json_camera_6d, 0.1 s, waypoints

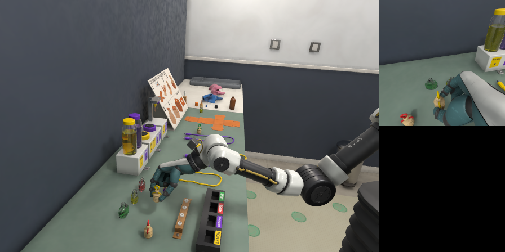R -93 208 809, -41 89 -21, -81 -25 53, 6, tips 15 34 124, 16 65 125, 6 45 63, -10 42 56, -22 41 51. Base. Camera 573, 5 -93 -37
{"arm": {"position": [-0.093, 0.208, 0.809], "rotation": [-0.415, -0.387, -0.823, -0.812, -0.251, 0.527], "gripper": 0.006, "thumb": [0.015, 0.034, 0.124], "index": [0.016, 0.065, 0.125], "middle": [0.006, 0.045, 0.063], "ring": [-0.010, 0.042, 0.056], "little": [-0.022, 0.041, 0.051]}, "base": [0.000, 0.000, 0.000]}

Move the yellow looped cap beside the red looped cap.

{"arm": {"position": [-0.100, 0.215, 0.796], "rotation": [-0.431, -0.391, -0.813, -0.795, -0.262, 0.547], "gripper": 0.000, "thumb": [0.017, 0.049, 0.118], "index": [0.018, 0.049, 0.120], "middle": [0.006, 0.045, 0.063], "ring": [-0.011, 0.042, 0.056], "little": [-0.021, 0.041, 0.051]}, "base": [0.000, 0.000, 0.000]}
